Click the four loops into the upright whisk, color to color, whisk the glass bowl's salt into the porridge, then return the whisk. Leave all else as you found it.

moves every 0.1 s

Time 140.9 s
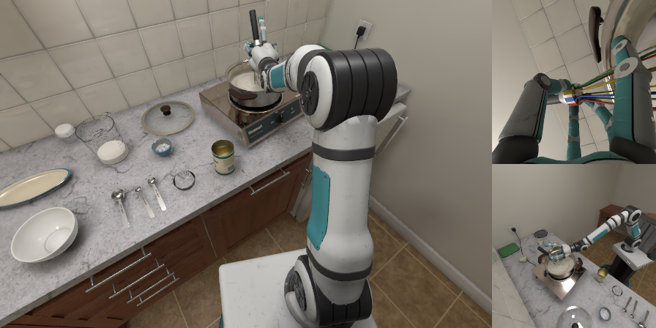C552 R507596466483504598405525483030t500478645i589470645m513519646r486519646l411471645e530546317

R459498497t497522487
R465497479t497522487
R476498467t497522487
R495498461t497522487
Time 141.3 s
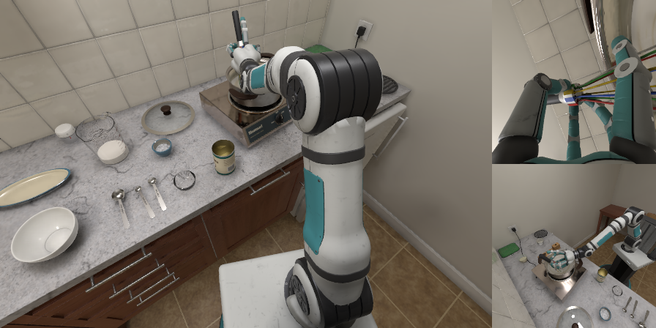C552 R491596461484504599405525483030t500478645i589470645m513519646r486519646l411471645e525544313

R512498461t497522487
R527499470t497522487
R538499483t497522487r527472471
R541499502t497522487
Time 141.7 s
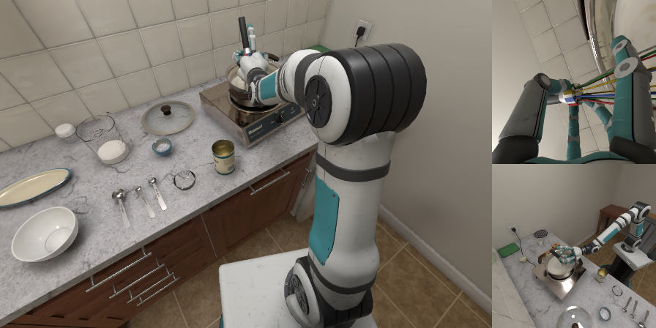C552 R500596449483504599405525483030t500478645i589470645m513519646r486519646l411471645e530538303

R538499518t497522486
R525500531t497522486r527471470
R510499538t497522486m483488489
R491499536t497522487r527472471
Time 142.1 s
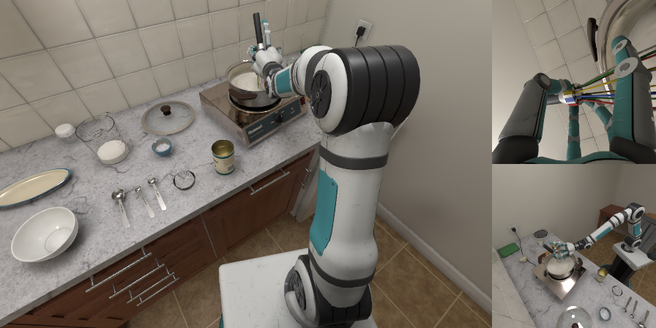C552 R511596461483504598405525483030t500478645i589470645m513519646r486519646l411471645e532542312

R475498529t497522487
R463498513t497522487
R459498497t497522487
R465498479t497522487
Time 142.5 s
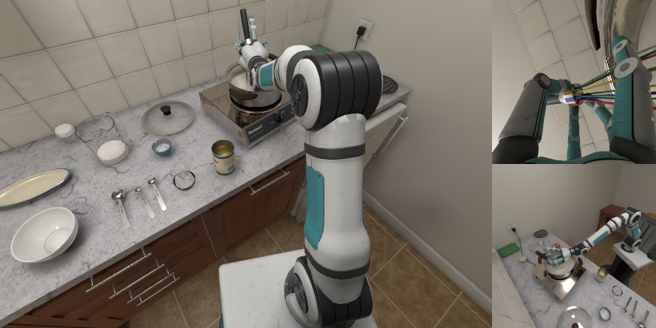C552 R497596468483504599405525483030t500478645i589470645m514519646r486520646l411471645e527546317

R475498469t497522487
R488498476t497522487
R497498491t497522487
R501500499t497522487
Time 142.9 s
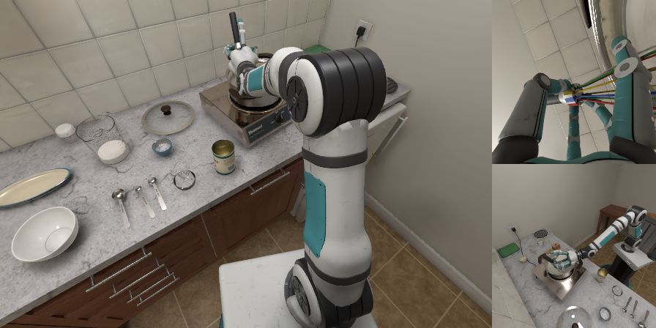C552 R490595459484504599405525483030t500478645i589470645m514519646r486520646l411471645e525543312

Rt497522487
Rt497522487
Rt497522487
Rt497522487
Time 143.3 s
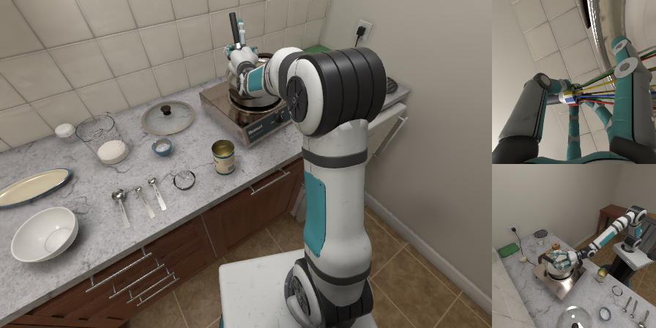C552 R490596459483504599405525483030t500478645i589470645m514519646r486520646l411471645e525543312

Rt497522487
Rt497522487
Rt497522487
Rt497522487
